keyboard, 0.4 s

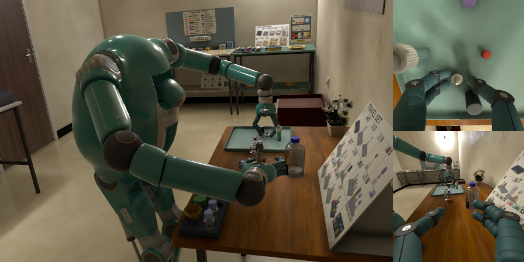R 162 436 905, 32 16 93, 95 0 -33, 51, tips 0 -34 145, 12 34 147, -12 33 146. L 274 566 1474, 1 100 0, -95 1 32, 30, tips 0 24 146, 12 -23 147, -12 -23 146. Base. Camera 587, -3 34 94, 100 8 0

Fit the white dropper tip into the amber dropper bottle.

L> x12 thumb 0 -4 -1 index 0 4 -2 middle 0 4 -1
